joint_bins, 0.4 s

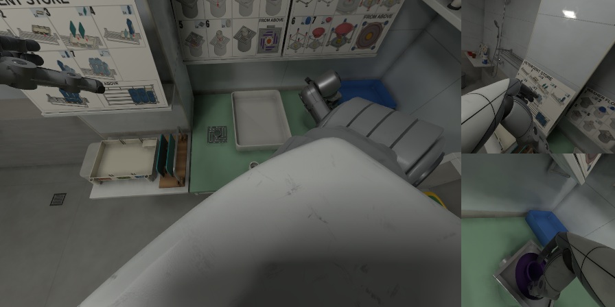R joints -15 35 28 90 2 -85 73, 244 -793 113, -5 2 -100, -18 -98 -1, 26, tips 14 21 134, 17 77 135, 7 49 68, -11 46 60. L joints 148 60 -99 144 -114 56 -4, 403 -20 635, 27 -76 -59, -94 -34 0, 104, tips 9 10 133, 25 -112 135, 7 -113 135, -11 -113 131. Torso joints 921. Base. Camera 100 -46 781, 35 -32 -88, -67 -74 0

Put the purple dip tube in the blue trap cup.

119 120 135 138 129 146 138 26 128 128 128 128 128 128 128 128 128 128 128 128 128 128 128 128 128 128 127 255 128 128 128 128 128 128 128 128 128 128 128 128 128 128 128 128
